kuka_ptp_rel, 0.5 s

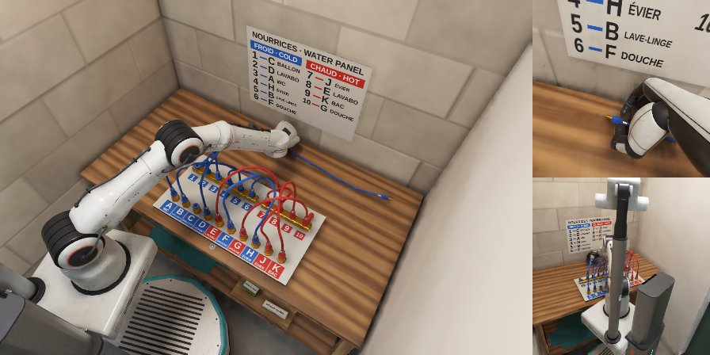R joints 37 64 66 -96 -34 123, 794 -348 5, 25 36 -90, 90 -42 9, 9, tips 24 45 154, 25 88 156, 9 61 105, -14 57 94, -30 56 84. Torso joints 587. Base. Camera -202 -568 1124, 58 14 -80, 24 -97 0

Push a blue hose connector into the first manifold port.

PTP_REL {A1 -0.35, A2 -0.58, A3 0.68, A4 -1.50, A5 1.37, A6 0.01}
GRIP(2.0)
SET_thumb({thumb_x 0.1, thumb_y 4.7, thumb_z 0.1})
SET_index({index_x 0.1, index_y -4.6, index_z 0.1})
